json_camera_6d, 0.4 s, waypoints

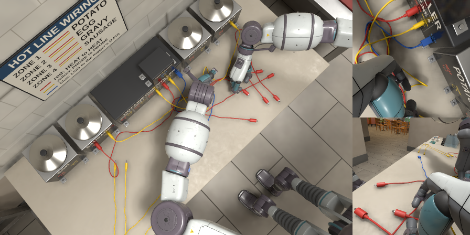R 306 -145 1269, 29 46 84, -66 73 -17, 14, tips 24 34 133, 26 83 135, 9 54 93. L 153 -190 1224, 55 -62 55, 38 -40 -83, 12, tips 24 -36 133, 26 -81 135, 8 -55 93. Base. Camera 1260, -2 -17 -98
{"right": {"position": [0.306, -0.145, 1.269], "rotation": [0.692, 0.507, -0.513, -0.661, 0.732, -0.168], "gripper": 0.014, "thumb": [0.024, 0.034, 0.133], "index": [0.026, 0.083, 0.135], "middle": [0.009, 0.054, 0.093]}, "left": {"position": [0.153, -0.190, 1.224], "rotation": [-0.741, -0.672, -0.013, 0.381, -0.404, -0.832], "gripper": 0.012, "thumb": [0.024, -0.036, 0.133], "index": [0.026, -0.081, 0.135], "middle": [0.008, -0.055, 0.093]}, "base": [0.000, 0.000, 0.000]}

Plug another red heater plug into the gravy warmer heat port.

{"right": {"position": [0.320, -0.117, 1.294], "rotation": [0.696, 0.508, -0.507, -0.660, 0.731, -0.174], "gripper": 0.008, "thumb": [0.024, 0.037, 0.133], "index": [0.026, 0.078, 0.135], "middle": [0.009, 0.054, 0.092]}, "left": {"position": [0.154, -0.190, 1.223], "rotation": [-0.741, -0.672, -0.013, 0.381, -0.404, -0.832], "gripper": 0.012, "thumb": [0.024, -0.036, 0.133], "index": [0.026, -0.081, 0.135], "middle": [0.008, -0.055, 0.093]}, "base": [0.000, 0.000, 0.000]}
